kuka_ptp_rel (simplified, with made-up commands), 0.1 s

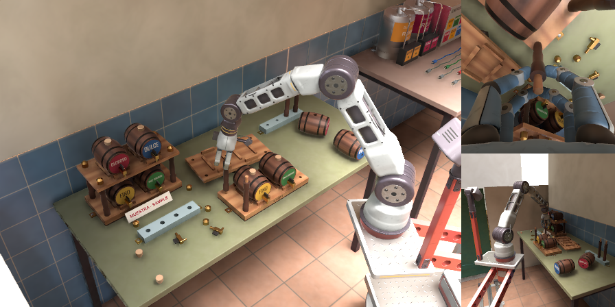R joints 23 29 96 3 45 -106, 867 -228 186, 17 -3 -98, 16 99 0, 16, tips 18 -16 145, 18 16 145, -18 5 141, -18 -5 141. Torso joints 366. Base. Camera 925 1134 1329, -5 -78 -63, -100 6 0

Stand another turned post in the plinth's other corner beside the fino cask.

PTP_REL {A1 0.03, A2 0.09, A3 0.12, A4 0.02, A5 -0.20, A6 -0.05}
GRIP(1.2)
